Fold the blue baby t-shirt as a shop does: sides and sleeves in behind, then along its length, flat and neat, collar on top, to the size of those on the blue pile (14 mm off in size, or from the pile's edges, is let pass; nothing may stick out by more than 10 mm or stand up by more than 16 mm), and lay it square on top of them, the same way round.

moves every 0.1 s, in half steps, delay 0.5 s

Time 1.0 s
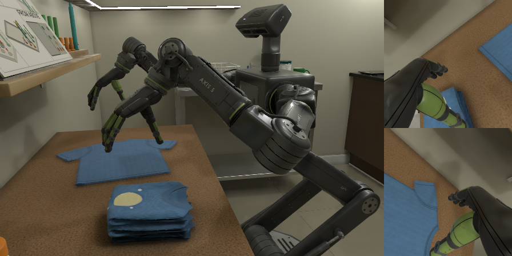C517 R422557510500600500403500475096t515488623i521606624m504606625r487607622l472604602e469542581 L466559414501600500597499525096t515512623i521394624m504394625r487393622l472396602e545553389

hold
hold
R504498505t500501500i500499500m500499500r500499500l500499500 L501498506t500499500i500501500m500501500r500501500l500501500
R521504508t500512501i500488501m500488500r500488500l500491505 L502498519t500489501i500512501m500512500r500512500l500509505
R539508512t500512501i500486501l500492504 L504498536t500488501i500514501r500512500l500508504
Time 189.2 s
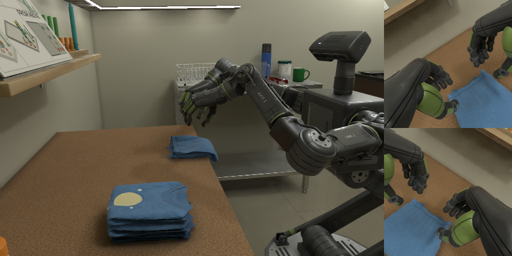C517 R500566513477593470411468469031t515524624i521570625m504570625r488570621l472573609e554550606 L504567488470592523594533494031t515476624i521430625m504430625r488430622l473427610e568567413

R545500505500498520500e512502516 L545500505495500518500
R542500504500500520500e510496513 L542500504495502518500
R539502503500500518500e506502508 L538502506495502518500
R537504503501500515500e503504507 L537502503494500516500
R535502503501500515500 L535502503496500515500
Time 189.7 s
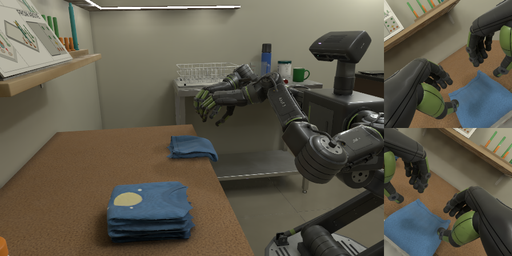C517 R512566514460586469419451467031t515524624i521570625m504570625r488570621l472573609e558552612 L516567489453586519586550491031t515476624i521430625m504430625r488430622l473427610e571569408

R532502502501500515500 L531502505495500513500
R528504502502500513500 L527502505496500511500
R516502501 L517500503499500507500
hold
R502498499500500500500
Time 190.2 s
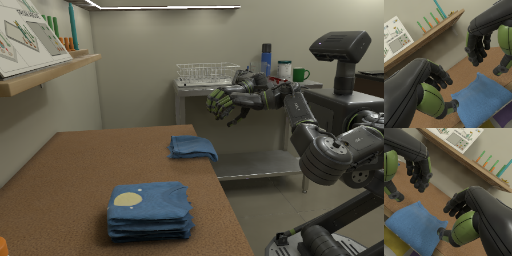C517 R522566515445578469429437467031t515524624i521570625m504570625r488570621l472573609e560552615 L526567490439578516577563487031t515476624i521430625m504430625r488430622l473427610e572569407

R500498500
hold
L502498499
hold
Lt500494501i500493501m500495501r501494500l502497500
Lt501488499i499492501m500492502r501492501l501493500
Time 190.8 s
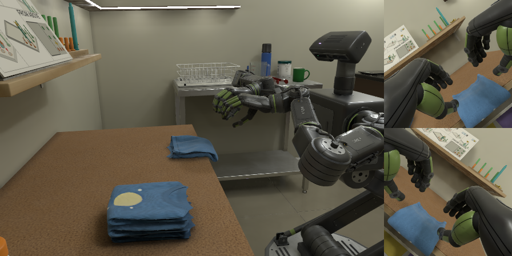C517 R525567516441575469433433467031t515524624i521570625m504570625r488570621l472573609e560552615 L529568491435575515573567486031t515476624i521430625m504430625r488430622l473427610e572570407

Lt501487498i500492501m500492502r501492501l501493499
Lt502485496i501492500m500492501r499492501l500493499
Lt502487497i501492500m501492501r499492501l499493499
Lt502489497i501492500m501492501r499492500l498494499
Lt502490497i501492500m500492501r499492500l498494499
Lt502490496i501492499m500492500r499492500l498494499
Li501492499m500492500r499492499l499494498
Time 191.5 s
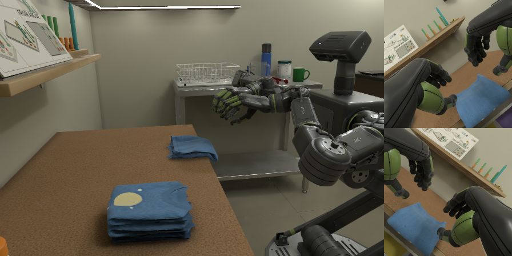C517 R525567516441575469433434467031t515524624i521570625m504570625r488570621l472573609e560552615 L529568491435575515573567486027t516462622i521420626m504421627r488420623l474420609e572570407

Lt501495499i500492499m500492500r499492499l499494498
Lt500498500i500492499m500492500r500492499l499494498
Li500492498m500492499r500492499l499494498
Li501492498m500492499r500492498l498494498
Rt500506501i500507501m500505500r500507501l502502500 Li501492498m500492499r499492498l498494497
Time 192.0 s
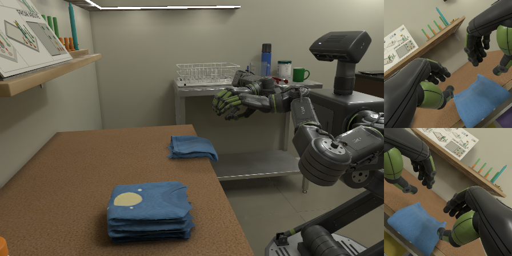C517 R525567516441575469433434467031t515524624i521570625m504570625r488570621l472573609e560552615 L529568491435575515573567486024t520446617i522407626m505408628r487407623l471409607e572570407

Rt501512499i500508501m500508502r501507501l501507500 Li501492498m500492499r499492498l498494497
Rt501514498i500508501r500507501 Li501493497m500492498r499492498l499494497
Rt502515496i501508500m501508501r500508501l501507499 Lt500499499i500494497m500492498r499492497l499494497
Rt502513496i501508500m501508501r499508501l499507499 Li500495497m500492497r499493497l499494496
Rt502512497i501508500m501508501r499508500l499506499 Li500493496m500492497r500493497l499495497
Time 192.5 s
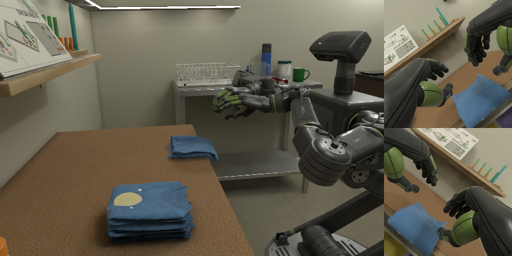C517 R525567516441575469433434467031t515524624i521570625m504570625r488571621l473573609e560552615 L529568491435575515573567486033t520444617i523395624m505396627r486396621l469401604e572570407

Rt502510498i501508500m500508501r499508500l498506499 Li501493496m500492497r500493496l498496497
Rt502510497i501508499m500508500r499508500l498506499 Li501493496m500492497r500493496l499497497
Ri501508499m500508500r499508500l499506498 Li501493496m500492497r499493496l499498498
Ri500508499m500508500r499508499l499506498 Lt494502500i501493495m500492496r499493496l499497498
Ri500508498m500508499r500508499l499506498 Lt490503501i500493496m500493496r499493496l498496497
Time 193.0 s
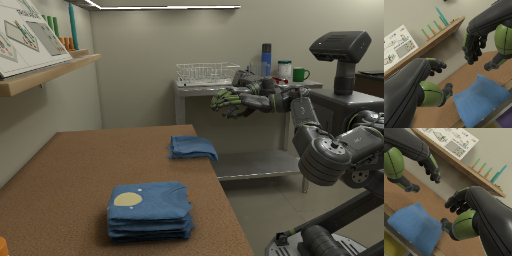C517 R525567516441575469433434467024t518546620i522585626m505584628r488585623l473585608e560552615 L529568491435575515573567486045t519443616i524384619m505382624r485382617l467390598e572570407

Ri500508498m500508499r500508499l498506498 Lt490503501i500494495m500493496r499493495l499498498
Ri501508498m500508499r500508498l498506498 Lt494504501i500495496m500493495r500493495l499498498
R502502499i501508498m500508499r499508498l498506497 L502502499t497505502m500493495r500494495l499498498
R502512499i501508498m500508499r499508498l499506497e500514500 L502512499t498504502i501497498m500493495r500494495l499498498e500512500
R502528499i501507497m500508498r499508498l499506497e501530502 L500528500t497503502l499498498e498528501
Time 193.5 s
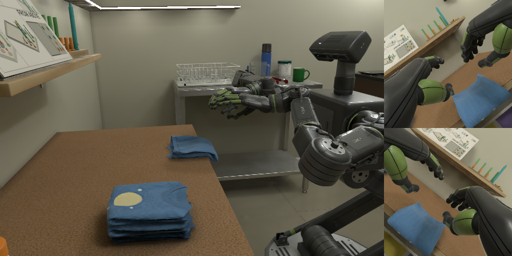C517 R525567516441575469433434467027t520556617i522598625m505597628r486598622l471594606e560552615 L529568491435575515573567486059t514445617i525372612m505369618r484371611l465385594e572570407

R502540499i500507497m500508498r499508497l499506497e501544502 L500542500t497503501m500496498r499497497l499498498e498540501
R500550500i500507497m500508498r499507497l498506497e498550501 L502550499t498503501i500497498m500497498r499498498l499498498e500548500
R502552499t500501499i500507496m500508497r500507497l498505496e498550501 L502550499t499503502m500497498l500498498e500550500
R502546499i501507496m500508497r500507496l499504497e500546500 L502546499t500501501i500497498m500497498l500498498e498546501
R502542499i501506497m500508497r500507496l499503497e501544502 L502544499t500501500r500499499e498544501
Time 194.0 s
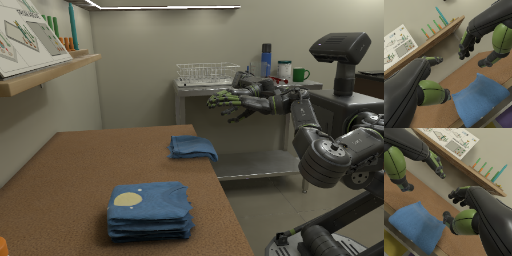C517 R525570516441575469433434467040t520556617i524611621m505610626r485611620l468604602e560556615 L529571491435575515573567486072t507451620i526368609m505359611r483361603l463382591e572573407

R502540499i501507496m500508497r499507496l498505496e501544502 L502540499t499503501i500498498m500498498l499498498e498542501
R500542500t493499500m500508496r499507496e501544502 L500542500t500504502i500498498m500497498l499498498e498544501
R500544500t490497501i500503498m500507496r499507496l498504496e501544502 L500544500t503502502i500498498e499544503
R501536502t490497501i500503498m500507496r499507495l499503497e501542502 L500538500t507502502i500498498m500498499l499498498e499540503
R503524501t494496502m500507496r499507495l499503497e503532501 L502522499t509502502i500498498m500498499e497528504
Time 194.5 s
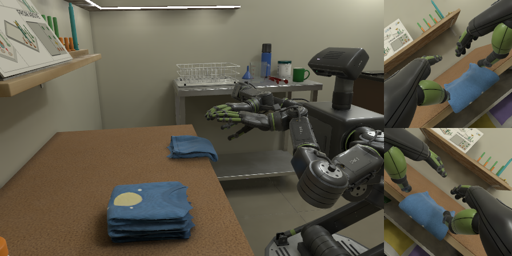C517 R525584516441575469433434467051t520557617i525623616m505623622r485622614l466612597e559569615 L529585491435575515573567486079t505454621i526365606m505354608r482359601l463379588e572586407

Rt497495502i500503498m500507495r500506495l499504496 L502508499t509502501i500498497
Rt498495502m500507495r500505496l499504496 Lm500499499l500499498
Rt498496502i500503498m500506496r500504496 Lt508502500i501497496m500498497
Ri500503498l499503497 Lt510503501i500497498l501500500
Rt499498501m500503498r500502498 Lt503502500i500499499m500497497l500501501
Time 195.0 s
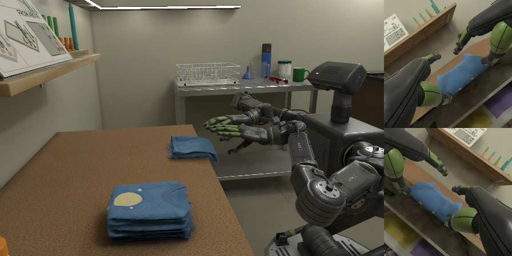C517 R525594516441575469433434467061t510554617i525627613m505634616r483633608l464617592e559579615 L529595491435575515573567486086t510457624i526362604m504350606r482358600l461377585e572596407

Rt499498501i501503498m500503498r500501500l499502498 Lt495499499i500499500
R497504499i501503498l499502498 L498504501498500501500t489497499l500501501
R495510498t499499501i500503498m500502499r500501499 L496510502497500504500t488497499m500498497
R494514496t498497501m500502499r500502498l499502498 L494514501498498505500t490500499i500500499m500498497
R492514497503500501500t503493503i500502498m500502499 L494516501498498505500t495501500i500499499m500499499
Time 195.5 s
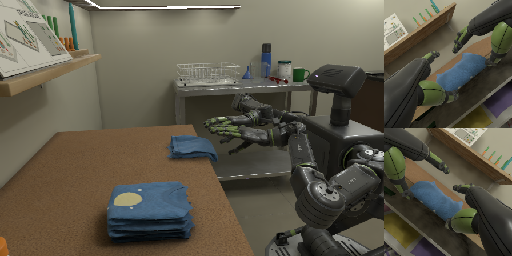C517 R525595516441575469433434467074t506548621i525631610m505643610r483640602l462623586e560580615 L529596491435575515573567486092t524461626i526359599m504349605r482358600l462376584e572598407

R490514498t511491504m500502498 L494516501498500505500t499502500i500501500m500502502
R490514498t510491504m500503498 L491516500498500505500t500502500i500501501m500502502
R489516496503500501500t508492503m500503498 L488516499499498507500t501502500m500501500
R488516497t505495501m500502498l500499501 L488516499497498508500t499501500m500502501
R488514497504498503500t500498500 L488516499497500508500t497501500
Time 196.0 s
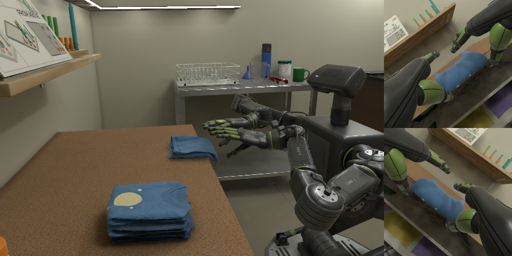C517 R524598516441575470433434467082t505543623i525633608m505647608r483642600l461625583e559582615 L528599491432573513571569486092t508459624i526358598m504345601r482358600l462377585e571600407

R486514498504498503500 L486516498497498508500t498501501m500501502
R484512499504498503500t501500500l501499501 L485512496497498508500t505503502m500501501
R483510497504498505500t503498500 L484512499497500508500t509504502m500500501
R481504498t503498501 L481506498499500507500
R480500496499500503500 L480500496500500504500t504503501
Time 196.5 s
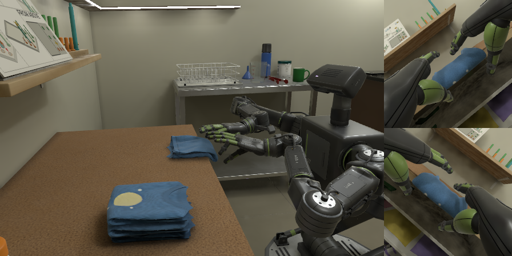C517 R521602515440575471434434465094t518533627i525633608m505651605r483643600l461625583e558584614 L525603491428569511567572485093t508462625i526359599m504349604r482358600l462377585e572604407

R481498498499500503500t499499500 L480498496
R483498497t496502499 L481496498499500503500t500502500m500500499e501494497
R484492499 L484492499t500500499m500499499
R488488497t500501500 L488488497t500499500m500500499
R490484498t504498501i500503498 L490484498t502502501
